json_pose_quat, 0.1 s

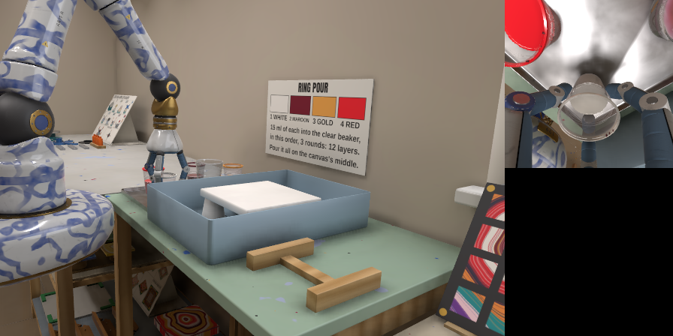R 377 81 51, -1 0 -100, 38 -92 0, 45, tips 0 -31 146, 26 16 147, -26 15 146. Base. Camera 5 -863 290, 56 81 -18, 83 -56 4
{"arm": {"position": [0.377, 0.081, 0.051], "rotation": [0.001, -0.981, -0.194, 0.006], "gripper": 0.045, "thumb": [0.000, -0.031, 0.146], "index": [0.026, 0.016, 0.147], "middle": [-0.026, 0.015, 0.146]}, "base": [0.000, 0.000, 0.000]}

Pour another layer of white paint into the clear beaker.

{"arm": {"position": [0.378, 0.082, 0.073], "rotation": [0.002, -0.981, -0.194, 0.005], "gripper": 0.031, "thumb": [0.000, -0.022, 0.144], "index": [0.015, 0.009, 0.143], "middle": [-0.017, 0.009, 0.143]}}
